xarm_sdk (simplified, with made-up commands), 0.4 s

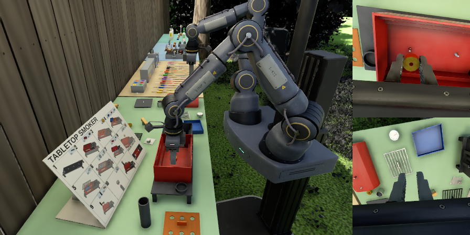R 271 -390 297, 0 0 -100, 35 94 0, 19. L 477 69 124, 0 0 -100, -27 -96 0, 27. Base. Camera 618 729 675, -20 -85 -48, -97 23 -1
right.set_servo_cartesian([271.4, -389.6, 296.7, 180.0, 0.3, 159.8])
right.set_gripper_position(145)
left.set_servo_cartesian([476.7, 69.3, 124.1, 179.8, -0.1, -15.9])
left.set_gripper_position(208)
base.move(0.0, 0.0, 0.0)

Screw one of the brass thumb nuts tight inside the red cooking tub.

right.set_servo_cartesian([271.4, -389.5, 296.9, 179.9, 0.3, 159.7])
left.set_servo_cartesian([476.3, 69.1, 121.5, 179.8, -0.2, -15.9])
left.set_gripper_position(122)
base.move(0.0, 0.1, 0.0)
